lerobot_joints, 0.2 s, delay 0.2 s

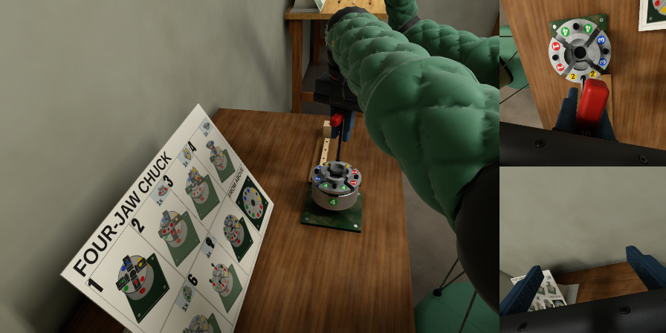R joints 56 76 3 131 -102 82 58, 552 -456 1308, 94 16 -29, 4 -93 -37, 110. L joints 116 23 -95 117 114 -84 -33, 559 -89 1001, -1 0 -100, 82 -58 0, 15. Torso joints 480. Camera 711 543 1416, 6 -79 -61, -100 -2 -8
{"right_j1.pos": 56.1, "right_j2.pos": 76.3, "right_j3.pos": 2.8, "right_j4.pos": 130.6, "right_j5.pos": -102.1, "right_j6.pos": 82.1, "right_j7.pos": 57.6, "right_grip.pos": 100, "left_j1.pos": 116.0, "left_j2.pos": 22.5, "left_j3.pos": -95.1, "left_j4.pos": 116.7, "left_j5.pos": 113.6, "left_j6.pos": -83.6, "left_j7.pos": -33.5, "left_grip.pos": 13, "t1.pos": 479.6}

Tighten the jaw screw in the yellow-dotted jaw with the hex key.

{"right_j1.pos": 56.2, "right_j2.pos": 76.3, "right_j3.pos": 2.7, "right_j4.pos": 130.6, "right_j5.pos": -102.1, "right_j6.pos": 82.1, "right_j7.pos": 57.6, "right_grip.pos": 100, "left_j1.pos": 122.9, "left_j2.pos": 21.6, "left_j3.pos": -102.2, "left_j4.pos": 116.6, "left_j5.pos": 117.8, "left_j6.pos": -77.4, "left_j7.pos": 16.1, "left_grip.pos": 0, "t1.pos": 479.3}
